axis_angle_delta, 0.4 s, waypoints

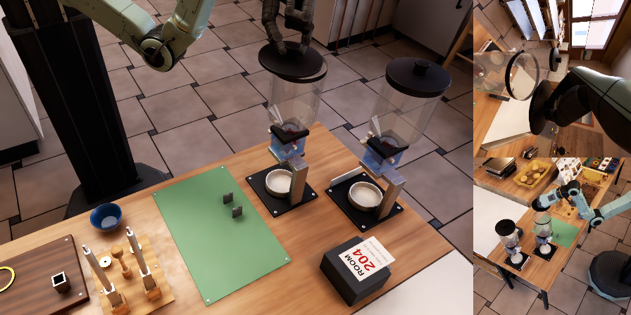R 706 340 509, 67 -36 -65, 48 88 0, 7, tips 19 38 148, 21 75 150, 8 54 76, -13 52 67. Camera 1192 -102 878, -58 37 -73, 54 84 0

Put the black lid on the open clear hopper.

position: -3.1 5.6 -2.0; rotation: 0.02 -0.08 -1.00 5.3; gripper: 0.0; thumb: 0.3 1.7 -0.5; index: 0.3 -1.6 -0.5; middle: 0.0 -0.1 0.1; ring: 0.0 -0.1 0.0
